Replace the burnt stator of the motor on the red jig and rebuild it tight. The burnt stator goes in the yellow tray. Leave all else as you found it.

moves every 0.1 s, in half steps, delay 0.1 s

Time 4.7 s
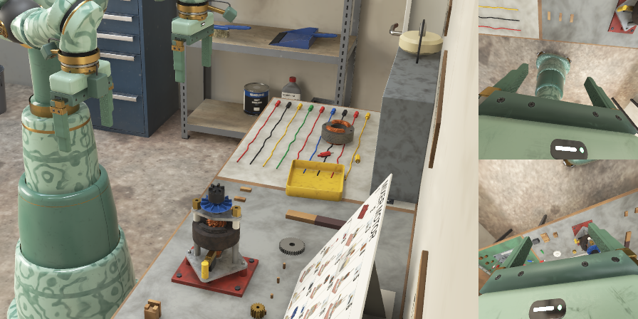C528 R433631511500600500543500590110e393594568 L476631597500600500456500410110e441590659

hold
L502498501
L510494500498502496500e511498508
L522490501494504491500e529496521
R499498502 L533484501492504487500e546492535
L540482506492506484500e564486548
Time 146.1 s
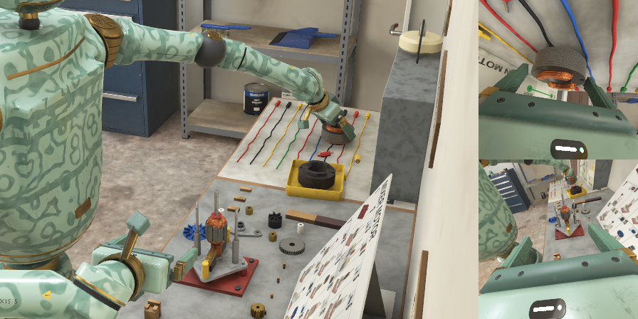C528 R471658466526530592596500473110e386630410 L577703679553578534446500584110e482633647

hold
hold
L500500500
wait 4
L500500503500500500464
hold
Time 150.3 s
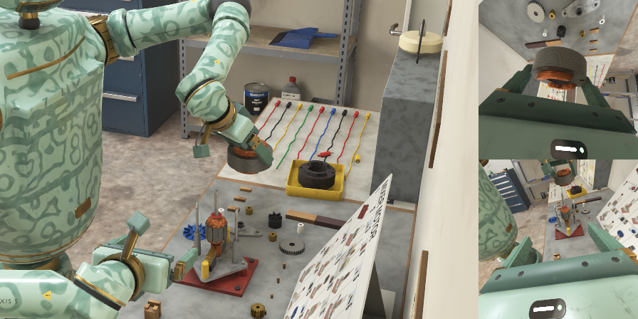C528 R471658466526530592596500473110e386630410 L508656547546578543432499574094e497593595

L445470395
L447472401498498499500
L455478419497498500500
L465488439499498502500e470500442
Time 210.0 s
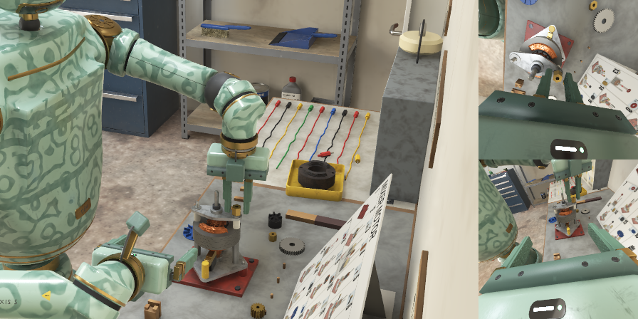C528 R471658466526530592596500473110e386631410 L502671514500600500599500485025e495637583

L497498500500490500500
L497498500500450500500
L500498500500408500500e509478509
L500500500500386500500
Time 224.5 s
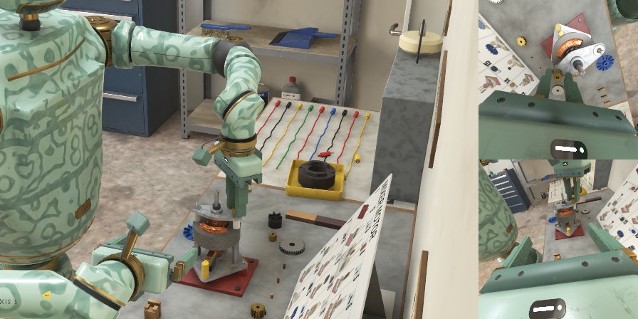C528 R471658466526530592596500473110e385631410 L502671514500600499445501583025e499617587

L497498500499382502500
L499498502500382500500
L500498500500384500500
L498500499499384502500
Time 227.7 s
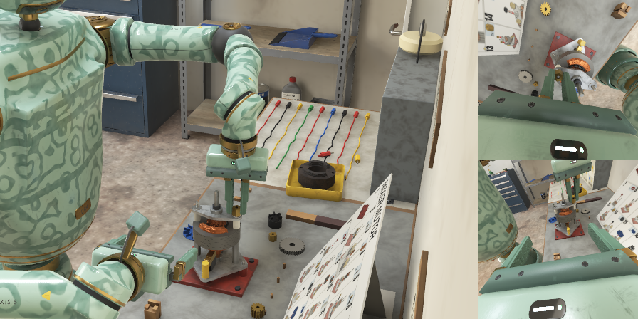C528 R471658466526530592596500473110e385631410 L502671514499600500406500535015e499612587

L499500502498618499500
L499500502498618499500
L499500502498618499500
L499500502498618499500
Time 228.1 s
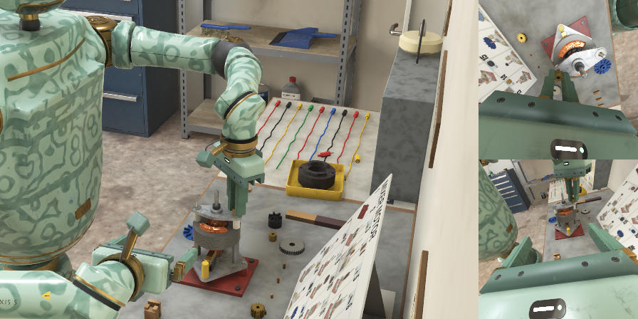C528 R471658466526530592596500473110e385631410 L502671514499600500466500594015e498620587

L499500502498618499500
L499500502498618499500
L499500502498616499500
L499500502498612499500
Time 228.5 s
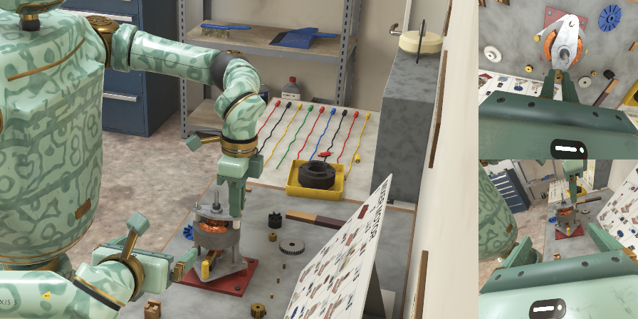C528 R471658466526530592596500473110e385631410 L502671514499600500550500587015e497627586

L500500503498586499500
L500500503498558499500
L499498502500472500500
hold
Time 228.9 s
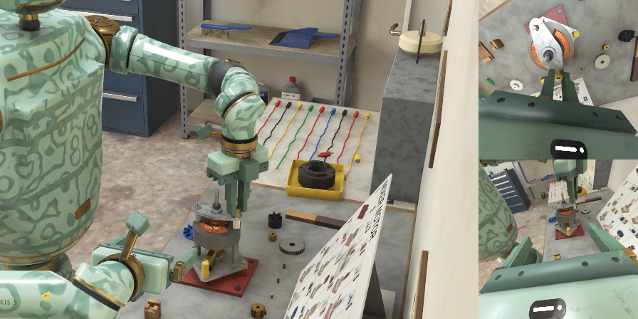C528 R471658466526530592596500473110e385631410 L502671514500600500580500560015e497630585

hold
hold
hold
L499498502500516500500
L499498502500534500500
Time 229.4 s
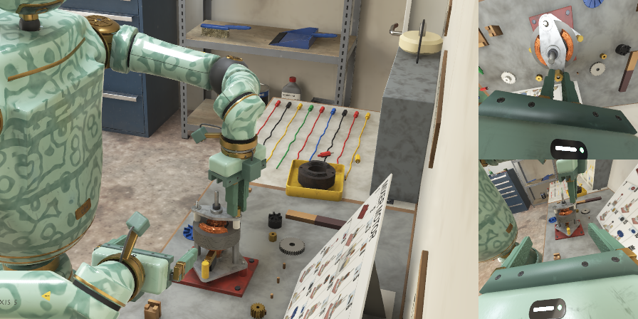C528 R471658466526530592596500473110e385631410 L502671514500600500569500573015e497628585

L499498502500536500500
L499498502500530500500
L499498502500520500500
hold
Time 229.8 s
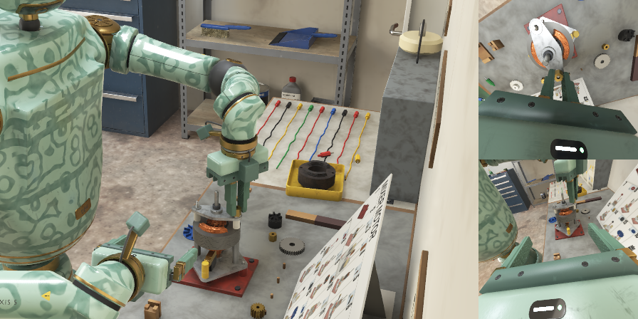C528 R471658466526530592596500473110e385631410 L502671514500600500582500557015e497630585

hold
L499498502500506500500
L499498502500510500500
L499498502500512500500
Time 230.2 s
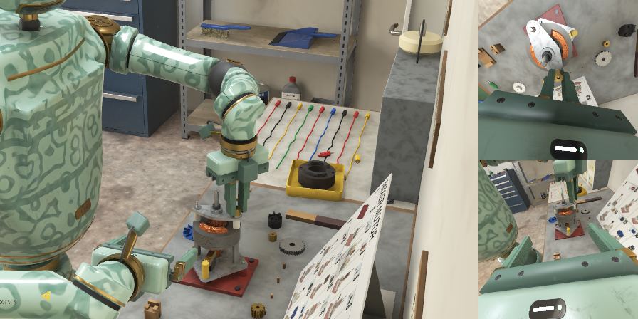C528 R471658466526530592596500473110e385631410 L502671514500600500585500553015e497630585

L499498502500510500500
hold
hold
L499498502500502500513
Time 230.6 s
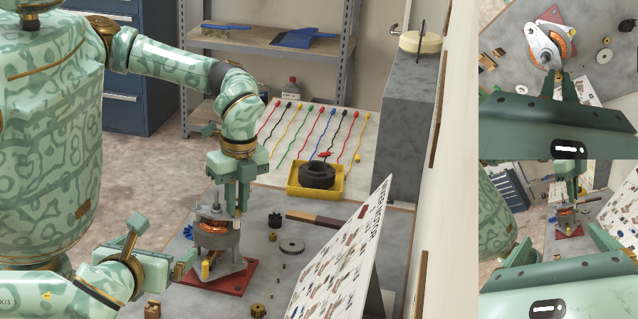C528 R471658466526530592596500473110e385631410 L502671514500600500587500548015e497630585

hold
hold
hold
hold
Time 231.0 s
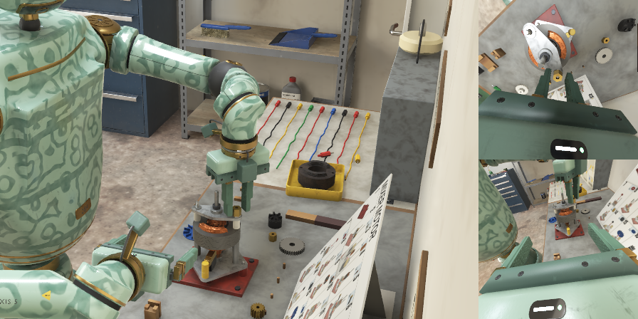C528 R471658466526530592596500473110e385631410 L502671514500600500588500548028e497630585

L499488502
L500476503
L504466508500498500500
L508468516499494502500
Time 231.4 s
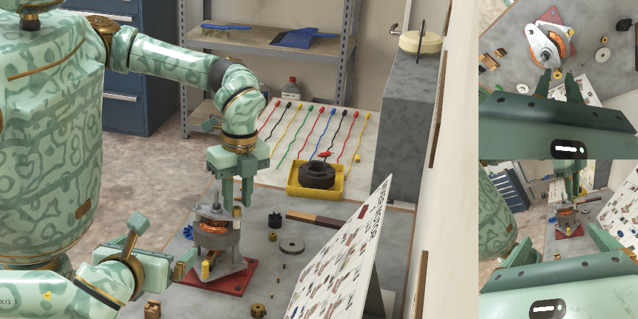C528 R471658466526530592596500473110e385631410 L502668514500600500588500548028e497628585

L518480533500480500500
L529496550500464500500e508496545
L539506569500450500500
L549512586500440500500
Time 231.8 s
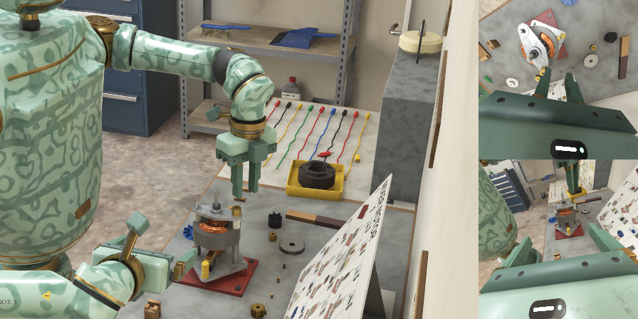C528 R471658466526530592596500473110e385631410 L508665524500600500574500568028e499625595

L555518595500432500500
L553530594500430500500
L543552577502446501500
L531574556502468501500
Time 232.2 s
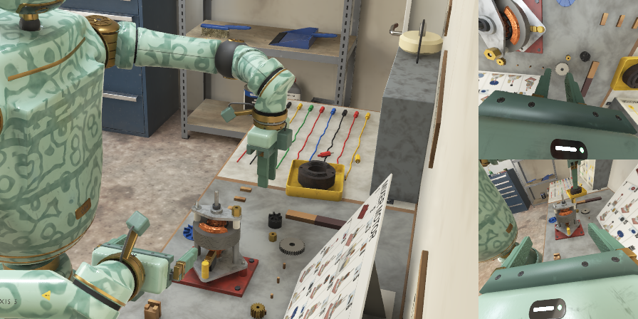C528 R471658466526530592596500473110e385631410 L519670542500600499538501592028e499626609

L518594530500486500500
L507606515
L499602504501500498500
L500586500
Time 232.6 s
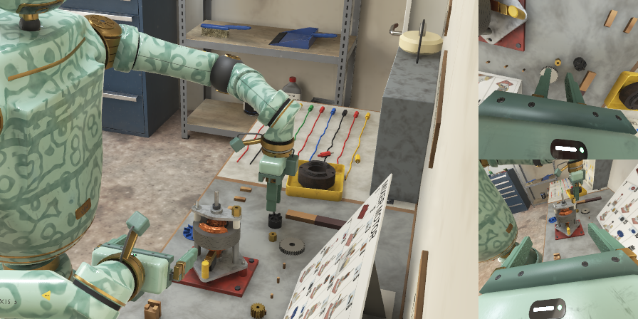C528 R471658466526530592596500473110e385631410 L522691548499600500529501596028e495637615

L498562499
L497536500
L498516499
L500504500
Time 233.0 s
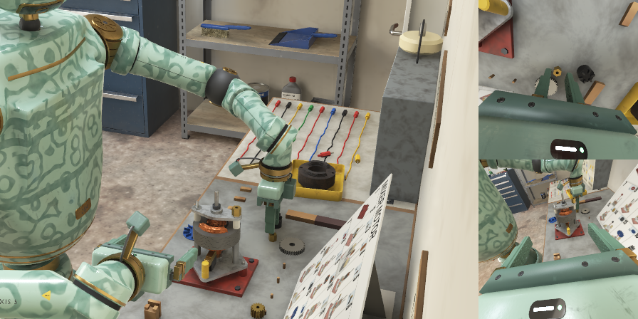C528 R471658466526530592596500473110e385631410 L522703548499600500529500596028e493645614

hold
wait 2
L503508500
L505520496
L504526498
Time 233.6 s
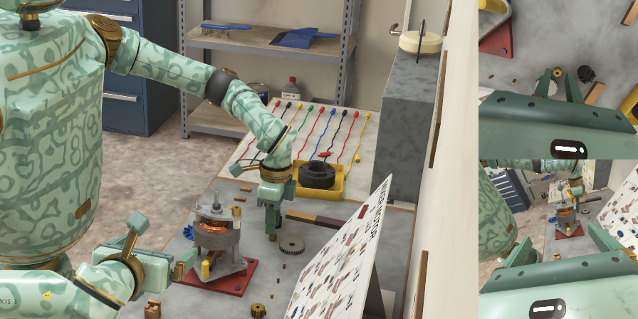C528 R471658466526530592596500473110e385631410 L522704548500600500529500596028e492646614

L501524498
L500514500
hold
hold
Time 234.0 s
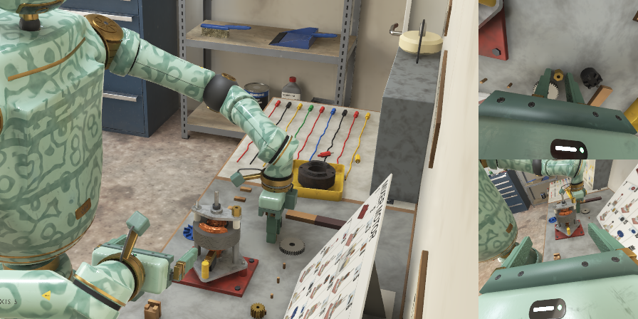C528 R471658466526530592596500473110e385631410 L523708547499600500529500596028e492648612

hold
hold
L499500502500500500472
hold
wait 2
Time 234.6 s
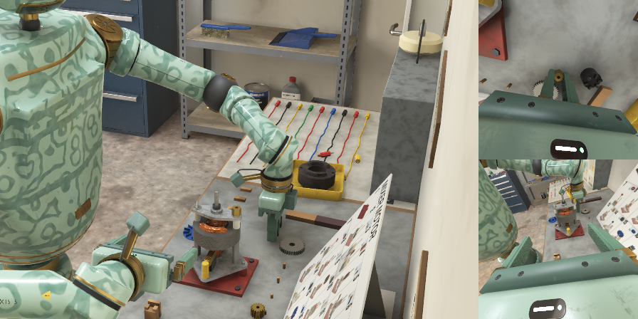C528 R471658466526530592596500473110e385631410 L523709547499600500529500596015e492648612

L500492500
L500480500
L500458500
L500432500
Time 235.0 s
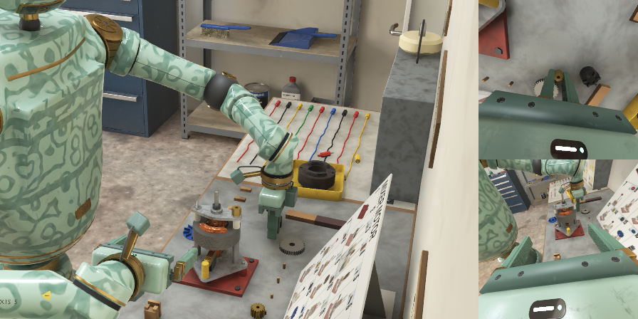C528 R471658466526530592596500473110e385631410 L523704547500600500529500596015e492646613

L497408500
L497390500
L498382499
L495380497
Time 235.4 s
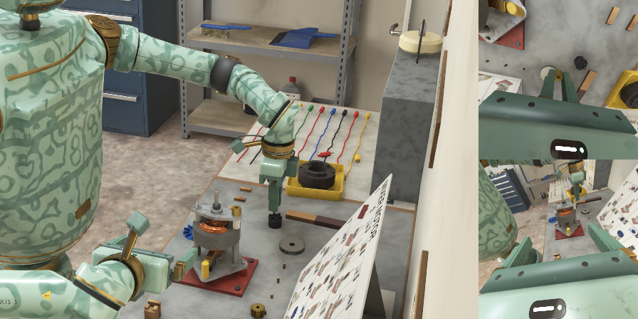C528 R471658466526530592596500473110e385631410 L523686547500600500529500596015e495638614

L486388492
L474404484
L468426480500474500500
L471454479499432502500
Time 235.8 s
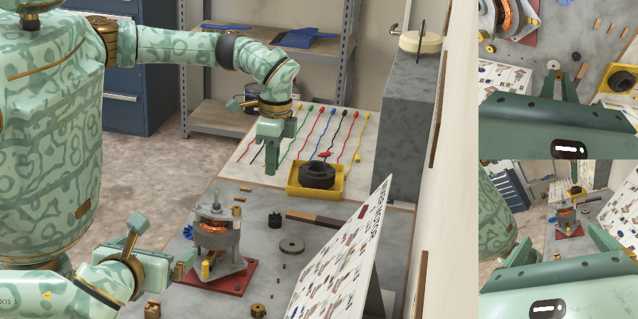C528 R471658466526530592596500473110e385631410 L519664545500600500527500596015e499622614

L474472482499402502500
L473480483499392502500
L469484481499394502500
L468486480502394501500
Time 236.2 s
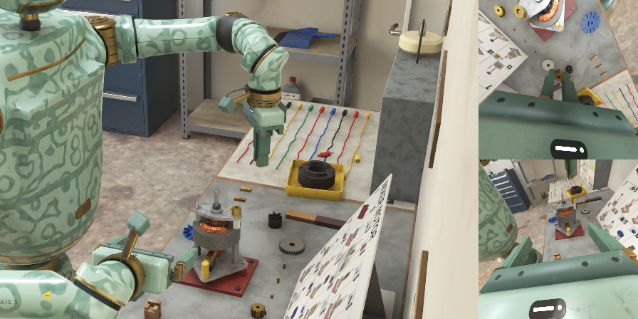C528 R471658466526530592596500473110e385631410 L513658541500600499458500591015e499611612

L467490477502392501500
L464492475499392502500
L463494476499394502500
L460496474499392502500e493458475
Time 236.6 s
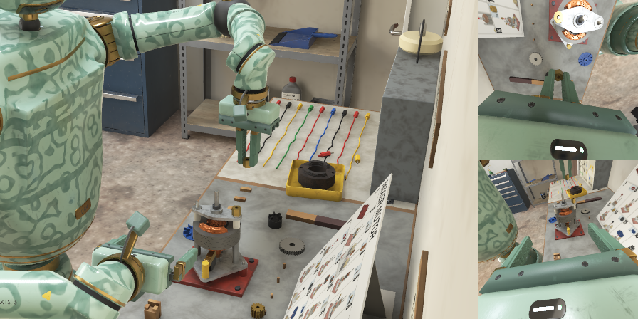C528 R471658466526530592596500473110e385631410 L505656535500600500403500525015e498598607

L458498473500390500500e492460470
L458498473500392500500e489458467
L458498473499392502500e484450467
L458498473499392502500e483452466
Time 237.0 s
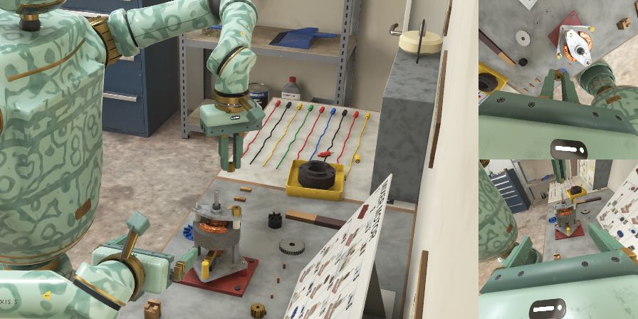C528 R471658466526530592596500473110e385631410 L498656530500600500410500457015e496591603

L460498474499392502500e478448462
L460500474499392502500
L463500476499394502500
L471500482499394502500
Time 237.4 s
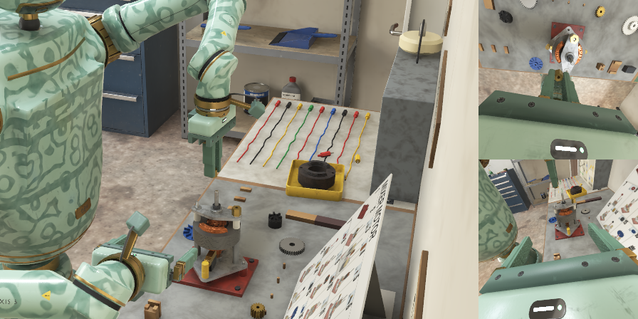C528 R471658466526530592596500473110e385631410 L489656524500600500468500405015e491580595

L478504487500410500500
L482508487500440500500
L484512488500470500500
L487518491499488502500
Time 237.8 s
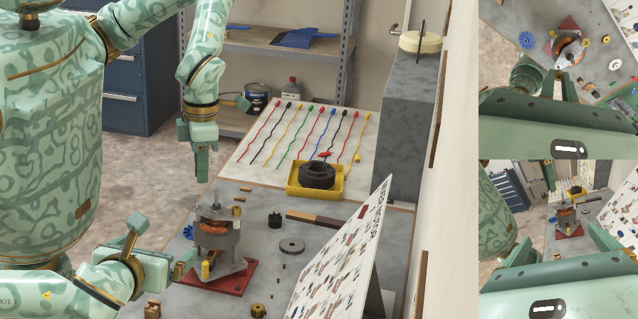C528 R471658466526530592596500473110e385631410 L485658521500600500523500403015e486572588

L489526495
L492530497
L496528499
L498524499
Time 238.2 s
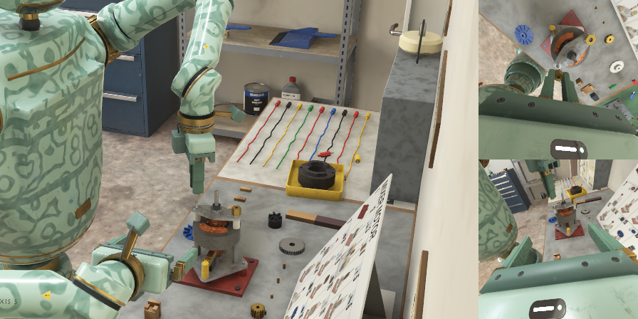C528 R471658466526530592596500473110e385631410 L483664520499600500526500403015e487575584

L500516500
L499508502
hold
L499498502
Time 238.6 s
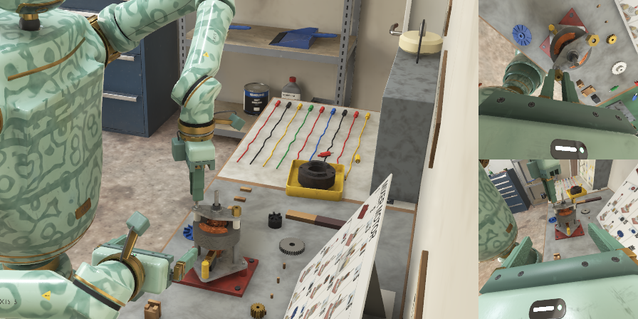C528 R471658466526530592596500473110e385631410 L483666520499600500526500403015e487576583

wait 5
L499502502
L499506502
L499508502
L500508500
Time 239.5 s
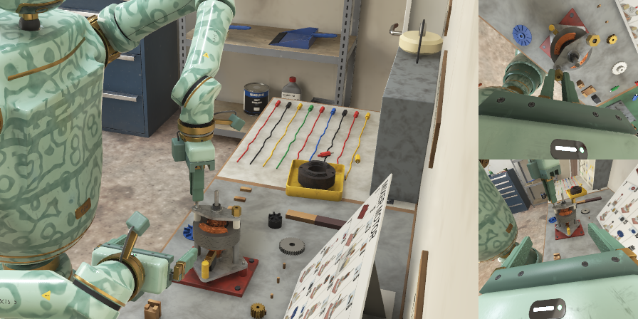C528 R471658466526530592596500473110e385631410 L483667520499600500526500403015e487576583

L500508500
L500508500
L499510502
L499510502
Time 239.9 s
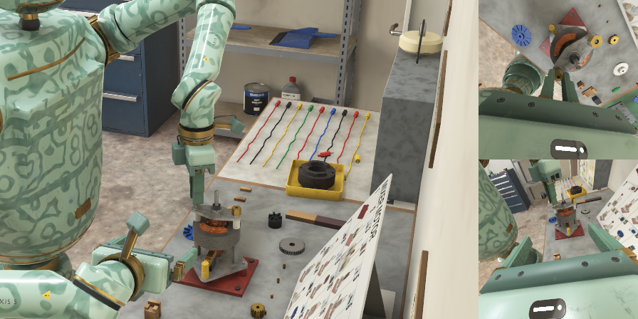C528 R471658466526530592596500473110e385631410 L483669520499600500526500403015e488577583

L500506500
hold
hold
hold
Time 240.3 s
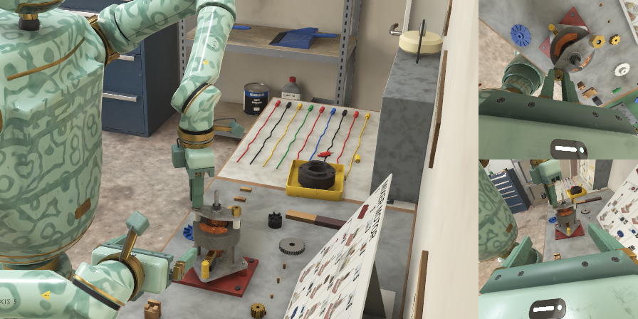C528 R471658466526530592596500473110e385631410 L482670520499600500526500403015e488578582

L500502500498546499500
L502502501500592497500
L502502501500610500500
L502502501500612500500
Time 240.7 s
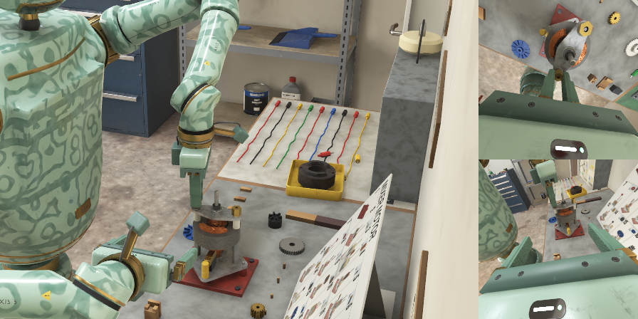C528 R471658466526530592596500473110e385631410 L482670520500600500484500401015e490581584

L502502501498614499500
L500502500498614499500
L500502500500614497500
L500502500498612499500
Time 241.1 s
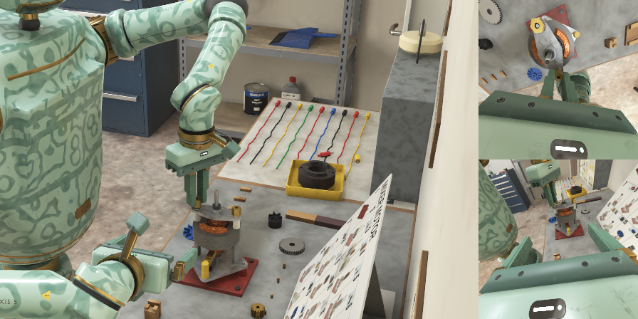C528 R471658466526530592596500473110e385631410 L482670520499600500417500445015e495591588

L500502500498612499500
L500502500498614499500
L500502500498614499500
L500502500498612499500
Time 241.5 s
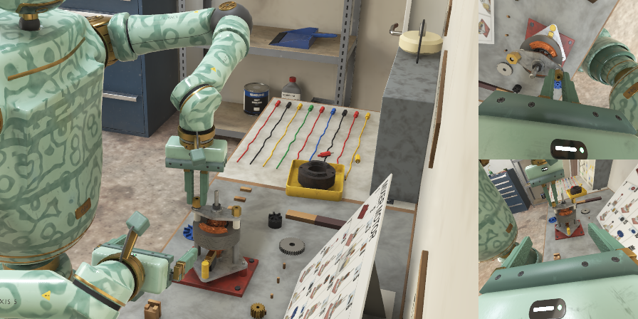C528 R471658466526530592596500473110e385631410 L483670520500600500406500534015e498602590

L500502500498612499500
L500502500500614497500
L500502500500614497500
L500502500498614499500
